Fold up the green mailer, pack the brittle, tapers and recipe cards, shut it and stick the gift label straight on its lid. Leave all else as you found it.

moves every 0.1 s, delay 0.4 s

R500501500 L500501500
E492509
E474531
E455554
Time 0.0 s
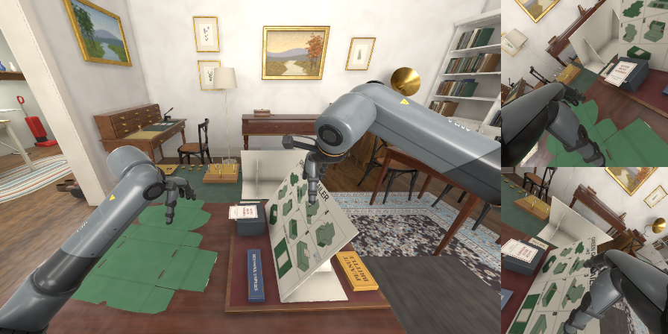C526 R543563352500600501522499597096t517487622i529606624m506607625r482607621e607545277 L447591361500600499477499403096t517513622i529394623m506393625r482393621e399599281 E513526

E448563
E459549
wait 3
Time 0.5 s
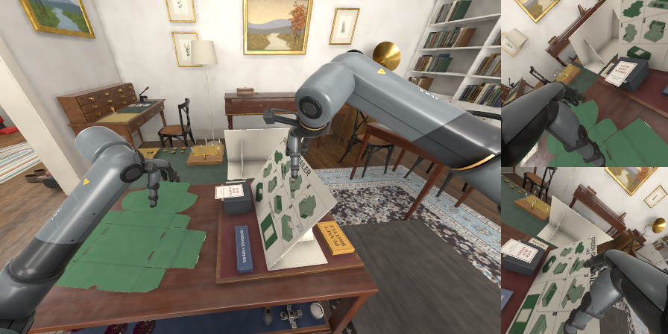C534 R528560357500600501511499599096t517487622i529606624m506607625r482607621e600542290 L431587354500600499489499401096t517513622i529394623m506393625r482393621e393596269 E506534

hold
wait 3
E510502
E535504
E568507
E601510
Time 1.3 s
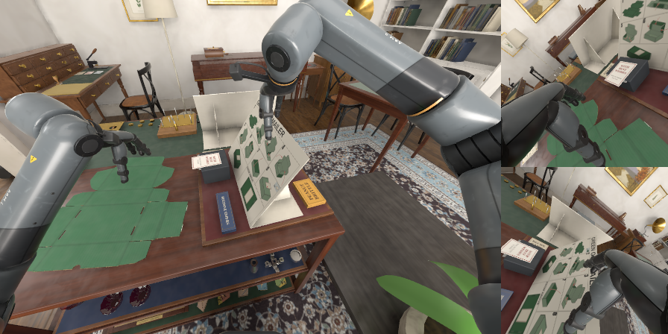C542 R513557360500600501499499600096t517487622i529606624m506607625r482607621e592539302 L418585346501600499500499400096t517513622i529394623m506393625r482393621e389593257 E500542

E625513
E637514
E635514
E619513
E591510
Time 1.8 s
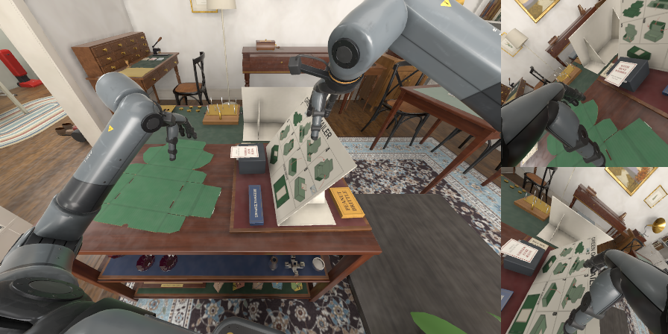C544 R552556351500600501530499595096t517487622i529606624m506607625r482607621e610538272 L457584367500600499470499405096t517513622i529394623m506393625r482393621e403593291 E518544

E555506
hold
hold
hold
hold
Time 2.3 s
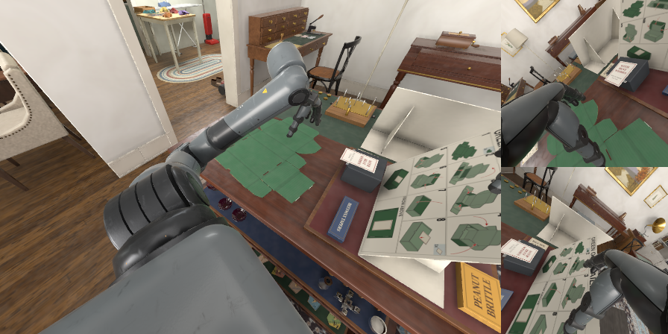C548 R617555295501600501583499556096t517487622i529606624m506607625r482607621e613537197 L553582367500600499417499444096t517513622i529394623m506393625r482393621e463591340 E556548

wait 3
R500497500e500495500 L500497500e501495501
R500491500e500489500 L500491500e501489501
R499485499e500482500 L500485499e501482501
R499480499e500477500 L499480499e501478502
R500475500e499475502 L499475500e503475503
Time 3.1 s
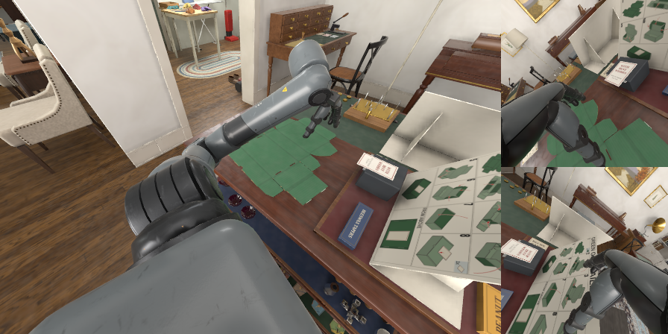C548 R619555291501600501584499554096t517487622i529606624m506607625r482607621e612537193 L557582365500600499415499447096t517513622i529394623m506393625r482393621e467591342 E558548

R500476500e499476502 L500476500e504476503
R500479500e500478501 L500479500e503478502
R500481500e500478500 L500481500e502478501
R500481500e500477500 L500481500e501477501
R500480499e500477500 L500480500e501477501
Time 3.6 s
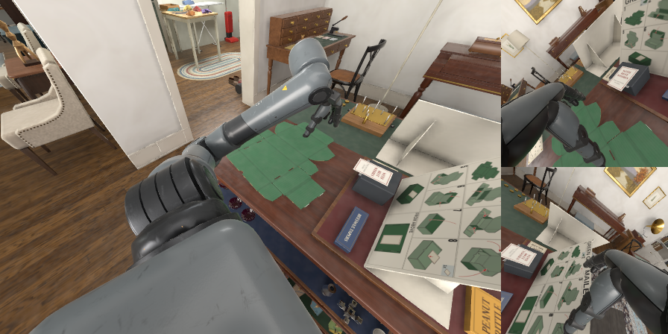C548 R619554291501600501584499554096t517487622i529606624m506607625r482607621e612536194 L557581365500600499415499447096t517513622i529394623m506393625r482393621e467591342 E558548

R500479499e500477501 L500479500e502477502
R500481500e500478501 L500481500e501478502
R500483500e500479501 L500483500e501479501
R500481500e500478501 L500482500e501479501
R500481500e500478501 L500482499e501479501
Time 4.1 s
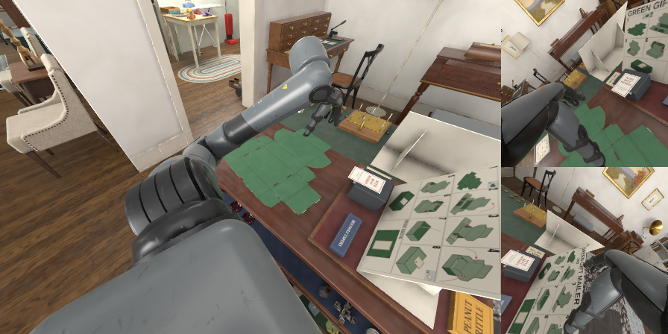C548 R619553291501600501584499554096t517487622i529606624m506607625r482607621e612536194 L557581365499600499415499447096t517513622i529394623m506393625r482393621e467590342 E558548

R500484500e500480500 L500484499e500480500
R500490500e500483499 L500489500e499483499
R500496500
L500500500
R500501500
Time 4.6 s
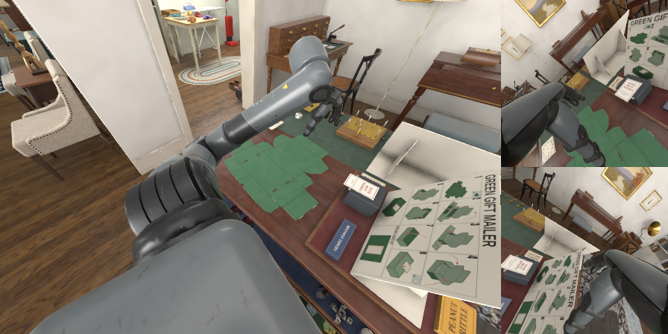C548 R619553291501600501584499554096t517487622i529606624m506607625r482607621e612535194 L557581365500600499415499447096t517513622i529394623m506393625r482393621e467589342 E558548

hold
hold
hold
B500500497
B500500490
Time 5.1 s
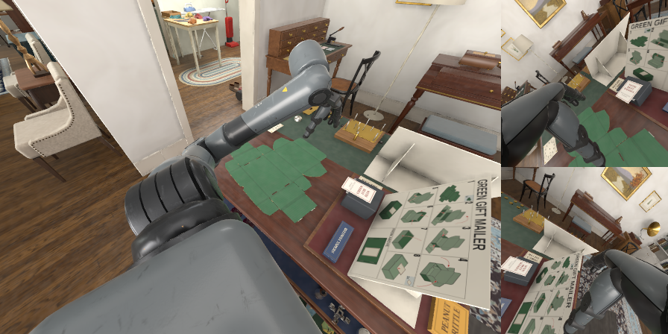C548 R619555291501600501584499554096t517487622i529606623m506607625r482607621e612537193 L557582365500600499415499447096t517513622i529394623m506393625r482393621e467591342 E558548

B500500481
B500500472
R501501497 B500500465
L501501498 B500500458
B500500452
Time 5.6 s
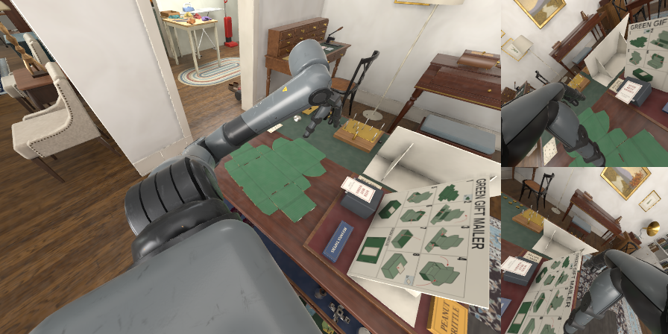C548 R619555291501600501584499554096t517487622i529606624m506607625r482607621e612537192 L557582365500600499415499447096t517513622i529394623m506393625r482393621e468591342 E558548

L501501499 B500500446
B500500441
R501501499 B500500435
B500500430
B500500426
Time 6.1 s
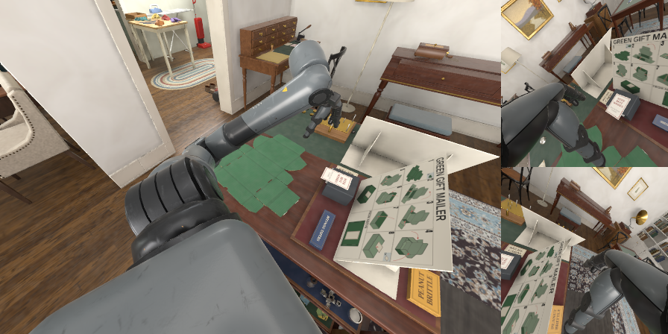C548 R619555291501600501584499554096t517487622i529606624m506607625r482607621e612537193 L557582365500600499415499447096t517513622i529394623m506393625r482393621e467591342 E558548

L500500499 B500500423
B500500420
B500500418
L500501499 B500500417
B500500417
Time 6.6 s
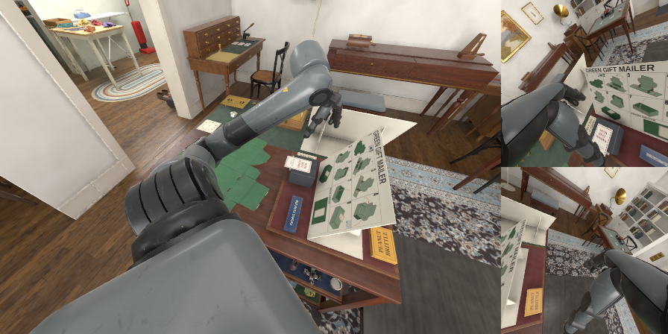C548 R619555291501600501584499554096t517487622i529606623m506607625r482607621e612537193 L557582365500600499415499447096t517513622i529394623m506393625r482393621e467591342 E558548

B500500417
B500500418
B500500420
B500500423
B500500427
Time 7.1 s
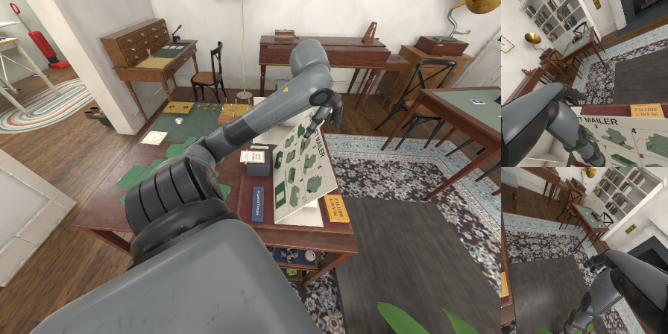C548 R619555291500600501584499554096t517487622i529606624m506607625r482607621e611537189 L558582364499600499415499447096t517513622i529394623m506393625r482393621e471591343 E558548

B500500432
B500500436
L499501501 B500500442
B500500448
B500500455
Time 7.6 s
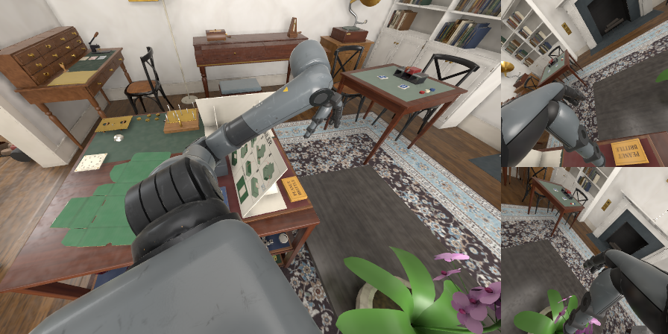C548 R619555291500600501584499554096t517487622i529606623m506607625r482607621e611537190 L558582364499600499415499447096t517513622i529394623m506393625r482393621e470591343 E558548

B500500461
L499501500 B500500468
R499501501 L498501500 B500500476
B500500484
L498501501 B500500492
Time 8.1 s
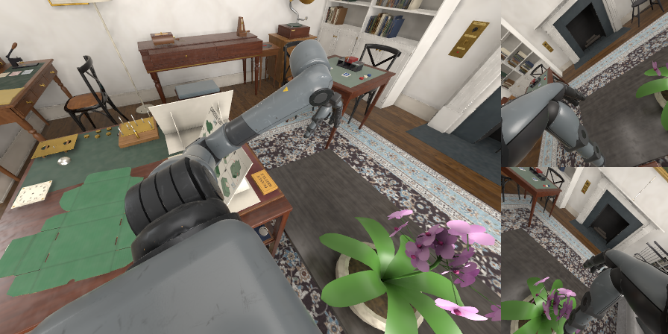C548 R619555291500600501584499554096t517487622i529606623m506607625r482607621e612537191 L558582365499600499415499447096t517513622i529394623m506393625r482393621e469591342 E558548

R499500501 B498500497
B492500500
B484500501
R497500498 B476500501
B468500500
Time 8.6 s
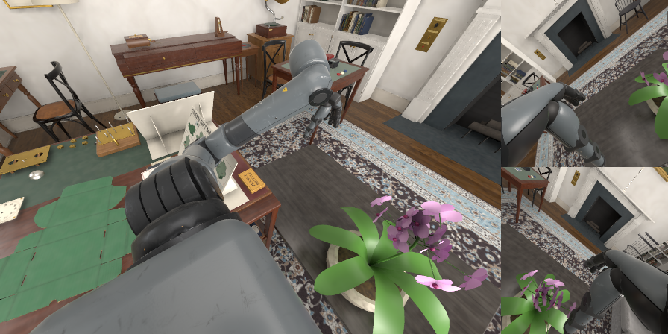C548 R619555291500600501584499554096t517487622i529606623m506607625r482607621e612537193 L557582365499600499415499447096t517513622i529394623m506393625r482393621e467591342 E558548

B460500500
B453500500
R498500499 B447500500
B442500500
B437500500
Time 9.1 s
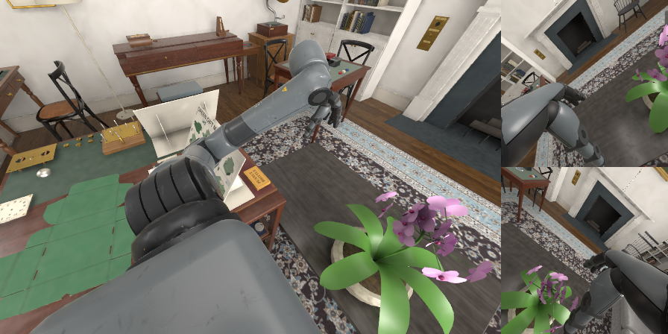C548 R619555291500600501584499554096t517487622i529606623m506607625r482607621e610537192 L557582365499600499415499447096t517513622i529394623m506393625r482393621e464591340 E558548

L499500499 B434500499
B432500499
B431500499
B430500500
B431500500
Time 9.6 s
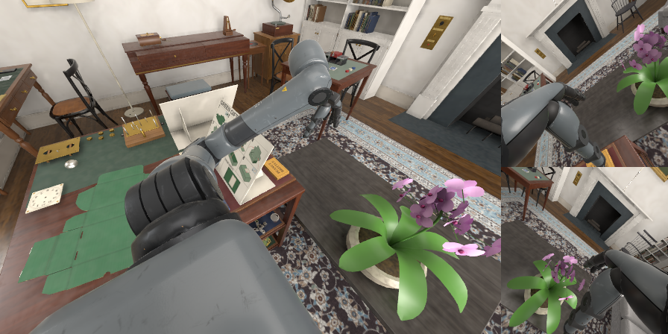C548 R619555291500600501584499554096t517487622i529606623m506607625r482607621e612537193 L557582365499600499415499447096t517513622i529394623m506393625r482393621e466591341 E558548

B433500500
B436500500
B440500500
B444500500
B450500499
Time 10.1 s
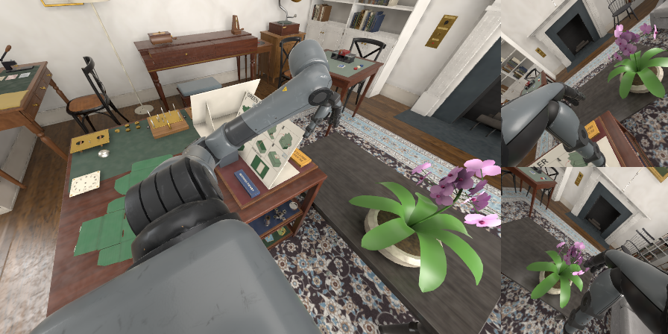C548 R619555291501600501584499554096t517487622i529606623m506607625r482607621e609537191 L557582365500600499415499447096t517513622i529394623m506393625r482393621e464591340 E558548

B457500499
B464500500
B471500500
B480500500
B488500500
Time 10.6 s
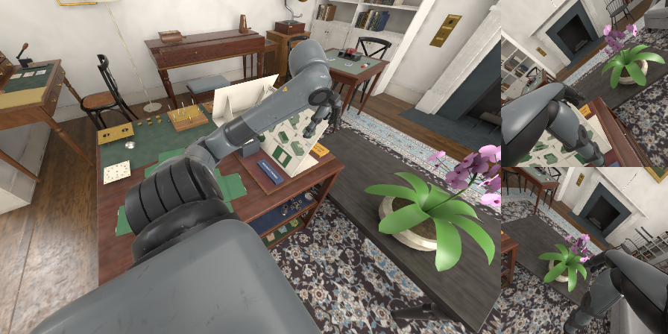C548 R619554291501600501584499554096t517487622i529606623m506607625r482607621e611537193 L557582365500600499415499447096t517513622i529394623m506393625r482393621e466591341 E558548

hold
B500500505
B501500511
B500500519
B500500526
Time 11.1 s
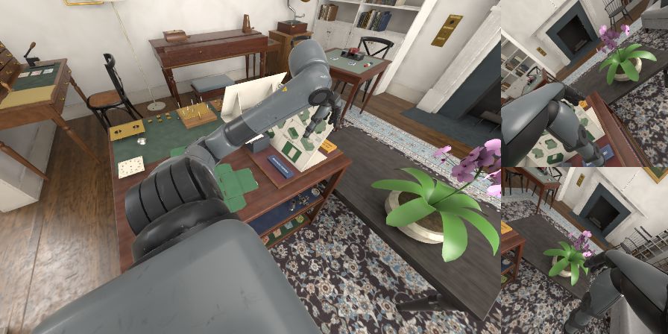C548 R619554291501600501584499554096t517487622i529606623m506607625r482607621e613537194 L557582365500600499415499447096t517513622i529394623m506393625r482393621e467591342 E558548

R497500500 L497500500 B500500533
L498501501 B500500539
R500501502 B500500545
B500500550
L499501500 B500500555
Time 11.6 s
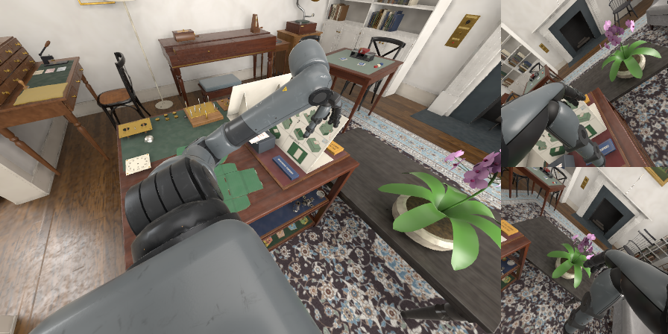C548 R619555291500600501584499554096t517487622i529606623m506607625r482607621e612537195 L557582365499600499415499447096t517513622i529394623m506393625r482393621e465591342 E558548

B500500560
B500500565
R499501500 L499501500 B500500569
B500500573
B500500576
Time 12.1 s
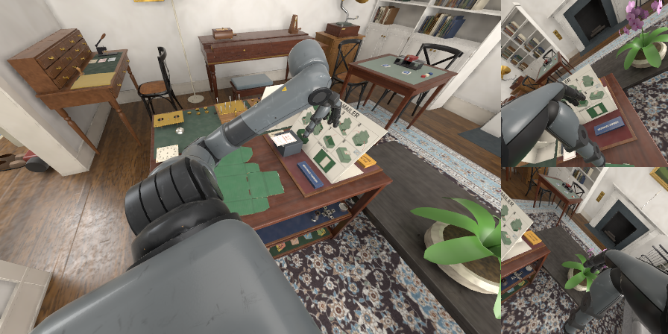C548 R619555291500600501584499554096t517487622i529606623m506607625r482607621e612537197 L557582365499600499415499447096t517513622i529394623m506393625r482393621e463591341 E558548

R499501500 L499501500 B500500579
B500500582
B500500584
B500500584
B500500584
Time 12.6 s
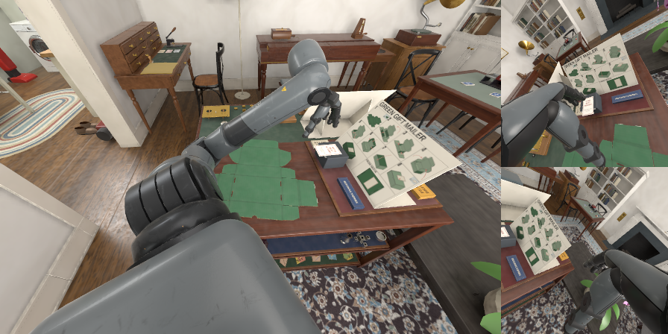C548 R619555291500600501584499554096t517487622i529606623m506607625r482607621e613537197 L557582365499600499415499447096t517513622i529394623m506393625r482393621e463591341 E558548

B500500584
B500500584
B500500583
B500500581
B500500578
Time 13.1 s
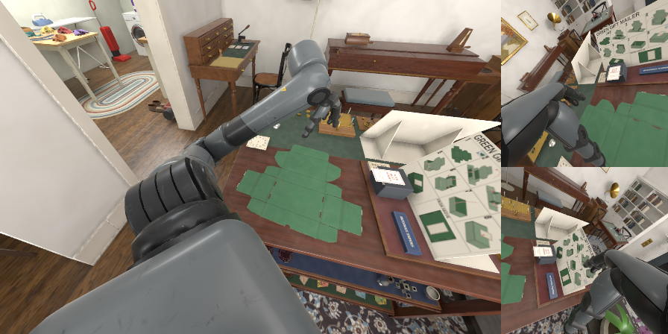C548 R619555291500600501584499554096t517487622i529606623m506607625r482607621e613537198 L556582365500600499415499447096t517513622i529394623m506393625r482393621e462591341 E558548

B500500575
B500500572
B500500568
B500500563
B500500558
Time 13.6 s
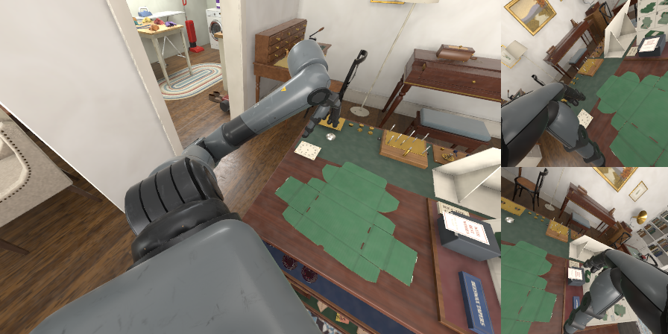C548 R619555291501600501584499554096t517487622i529606623m506607625r482607621e613537197 L556582365500600499415499447096t517513622i529394623m506393625r482393621e463591341 E558548

B500500553
L501501499 B500500547
B500500541
B500500534
R501501498 B500500528
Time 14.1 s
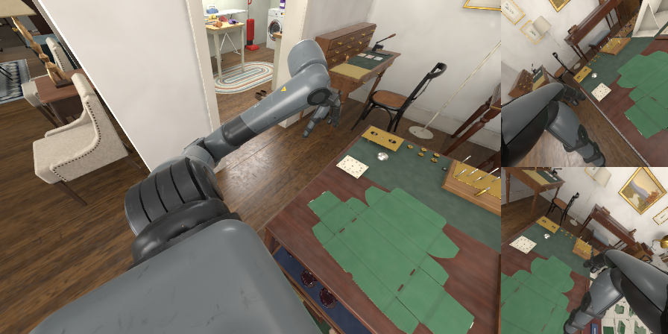C548 R619555291501600501584499554096t517487622i529606623m506607625r482607621e612537194 L557582365500600499415499447096t517513622i529394623m506393625r482393621e466591341 E558548

L501500499 B500500522
B500500515
L501501499 B500500508
hold
hold
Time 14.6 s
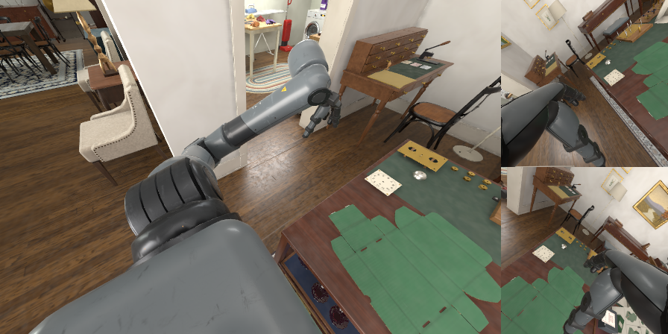C548 R619555291501600501584499554096t517487622i529606623m506607625r482607621e612537193 L557582365500600499415499447096t517513622i529394623m506393625r482393621e467591341 E558548

hold
E494501
E473504
E442510
E408516
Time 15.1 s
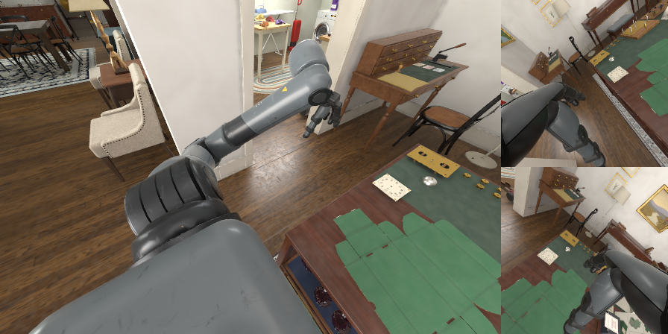C548 R619555291501600501584499554096t517487622i529606623m506607625r482607621e612537194 L557582365500600499415499447096t517513622i529394623m506393625r482393621e467591342 E558548

E381521
E365523
E363523
E375521
R499501500 L499501500 E400517
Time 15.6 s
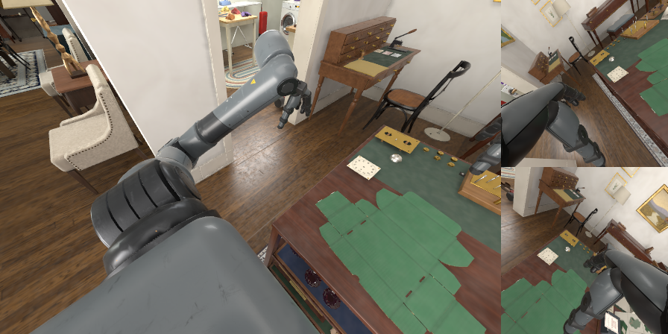C550 R599554320500600501567499574096t517487622i529606623m506607625r482607621e618536224 L519581375500600499433499426096t517513622i529394623m506393625r482393621e438590329 E543551

E435511
hold
hold
hold
hold
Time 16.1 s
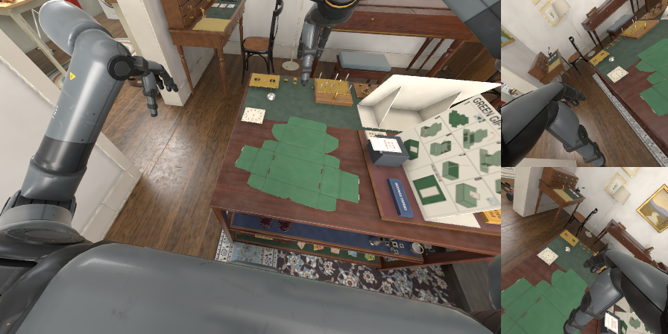C557 R528552361500600501511499599096t517487622i529606623m506607625r482607621e600534295 L432579359500600499489499401096t517513622i529394623m506393625r482393621e393588274 E507557

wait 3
R499501499
R496503498499500503500
R491506496497500507500
R486509494495501511500e501504500
R481510491492502516500e501504500
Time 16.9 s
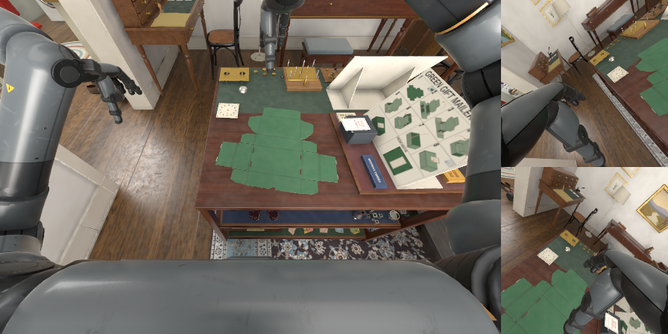C558 R513551364500600501499499600096t517487622i529606623m506607625r482607621e592533306 L417579350501600499500499400096t517513622i529394623m506393625r482393621e389588261 E500558

R476510488490503520500e502508500
R471509485487505524500e501512501
R468506482483507529500e503516500
R466501481478509532500e504518499
R466495481474512535500e504521499
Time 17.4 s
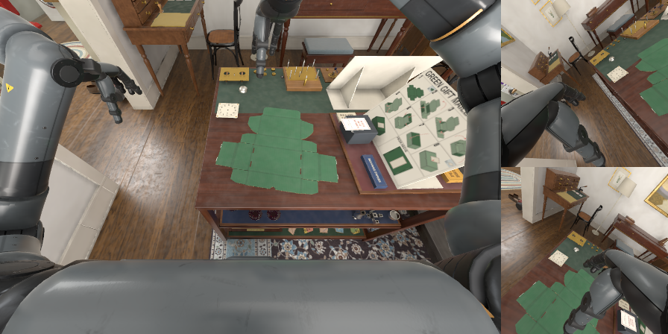C558 R505555360479597491501509600096t517487622i529606623m506607625r482607621e593537306 L417579350501600499500499400096t517513622i529394623m506393625r482393621e389588261 E500558

R469488483469515537500e504523498
R473479487463517539500e505525496
R480474495457519541500e505526495
R489469505450521541500e506527493
R500469518444522541500e505528492
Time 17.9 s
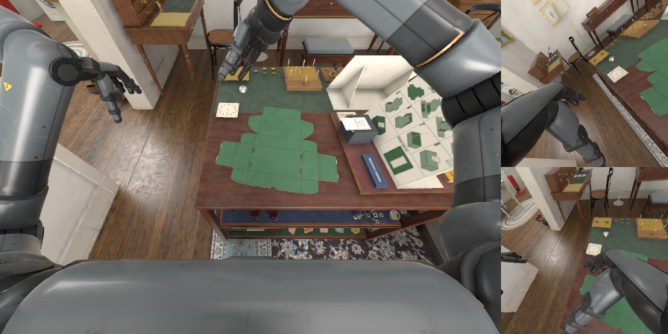C558 R486554350433568469501543590096t517487622i529606623m506607625r482607621e594545306 L417578350501600499500499400096t517513622i529394623m506393625r482393621e389588261 E500558

R511473531439522541500e505530490
R523482543434522541500e506529488
R534496553430521542500e506529486
R544515560427520542500e506531483
R551536561425519543500e505532481
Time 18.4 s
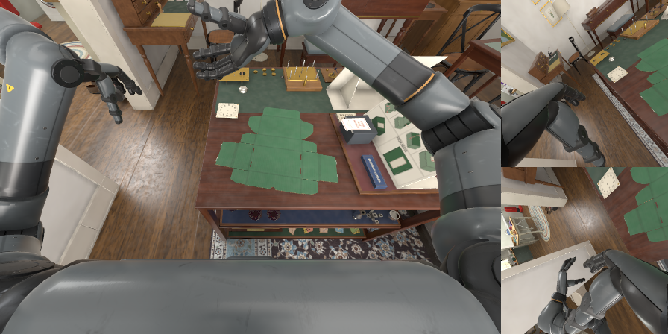C558 R477534352406467491466592521096t517487622i529606623m506607625r482607621e597563302 L417579350501600499500499400096t517513622i529394623m506393625r482393621e389588261 E500558

R555557557424519544500
R555577549424519544500
R553593536425519545500
R552605521427522544500
R552607507433526539500
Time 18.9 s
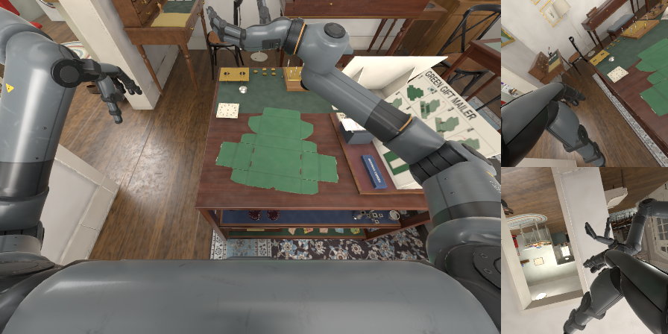C558 R501541386457466584410513459096t517487622i529606623m506607625r482607621e600580292 L417579350501600499500499400096t517513622i529394623m506393625r482393621e389588261 E500558

R553595495444529530500e503522474
R553578488456528518500e502519476
R554562484465526509500e502514479
R555550480471525503500e502511481
R553543477475523500500e501510482
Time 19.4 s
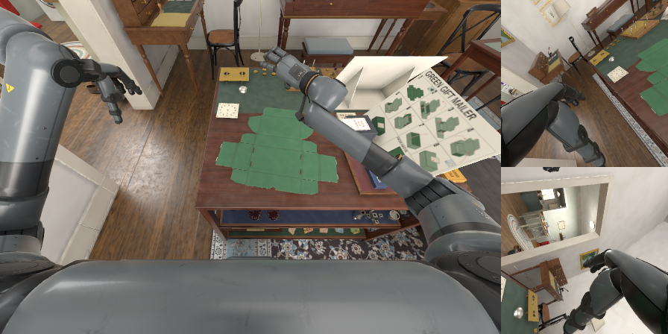C558 R530596399480566572438435543096t517487622i529606623m506607625r482607621e603593279 L417579350501600499500499400096t517513622i529394623m506393625r482393621e389588261 E500558

R549538474477521499500e501509484
R545533471479519498500e501507485
R540529470481517498500e501506486
R535524471483515499500e501505488
R529520473485513499500e501504490
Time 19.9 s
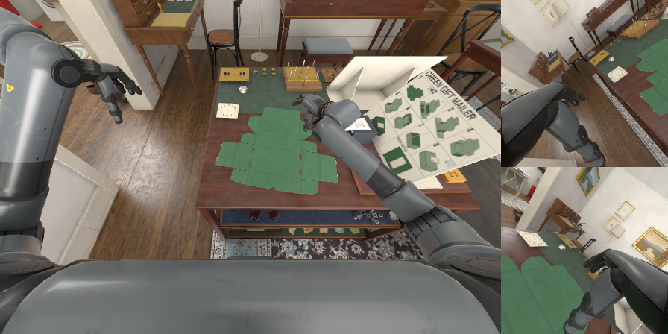C558 R560627388493595529480470593096t517487622i529606623m506607625r482607621e603600268 L417579350501600499500499400096t517513622i529394623m506393625r482393621e389588261 E500558

R524516476488511499500e501502492
R519512480490508499500e501501494
R514509485492506499500e501501496
R509506490495504499500e501501498
R505504495497502499500
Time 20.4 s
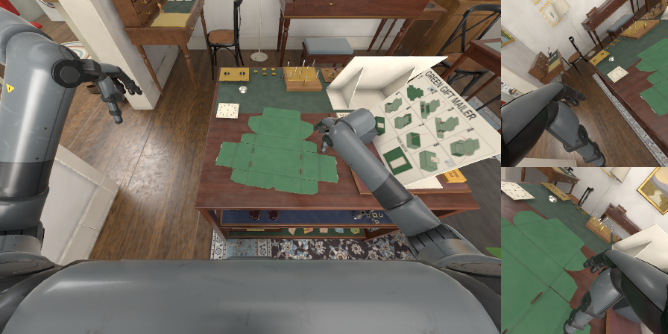C558 R579641371497600498508502600096t517487622i529606623m506607625r482607621e603603261 L417579350501600499500499400096t517513622i529394623m506393625r482393621e389588261 E500558

hold
R500501500
hold
hold
hold
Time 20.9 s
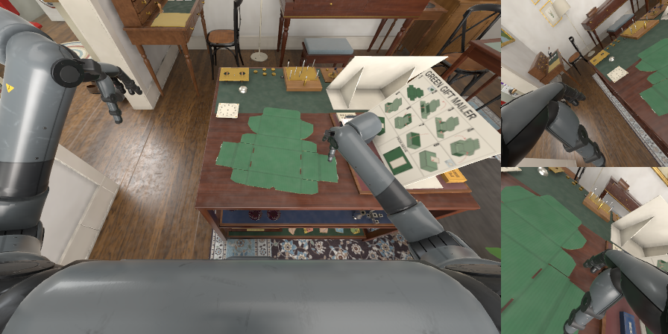C558 R584644365498599488516512598096t517487622i529606623m506607625r482607621e604604259 L417579350501600499500499400096t517513622i529394623m506393625r482393621e389588261 E500558

hold
R500502500
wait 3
Rt500504501i500496501m500496500r500496500 L510512505500501500500t500496501i500504501m500504500r500505500
Rm500495500r500495500 L521524511499502500500m500505500
Ri500496501m500495500r500495500 L526530515498502500500i500504501m500505500r500505500
Rt500504501m500499500r500496500 L528532516498502500500t500496501m500501500r500504500
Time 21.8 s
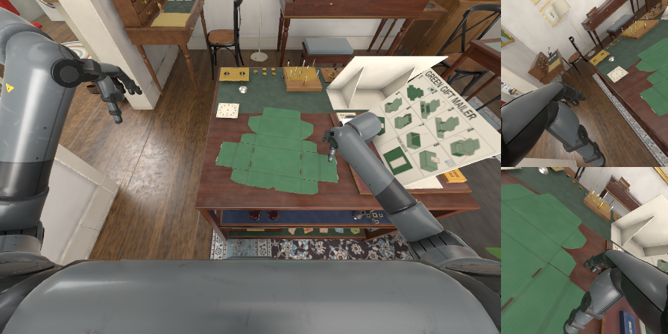C558 R584644365498599488516512598096t517487622i529606623m506607625r482607621e604604259 L417579350501600499500499400096t517513622i529394623m506393625r482393621e389588261 E500558

Rt500508502i500496501m500499500 L530534517499502500500t500492502i500504501m500501500
R500501500t500503500i500498500m500498500 L530535517499503500500t500498500i500502500m500502500
Rt500503500i500499500m500499500 L532536518499503500500t500497500i500501500m500501500
Rt500506501i500498501m500498501 L533538519499502500500t500494501i500502501m500502501
Rt500498500i500500499m500498500 L534539519499503500500t500502500i500500499m500501500
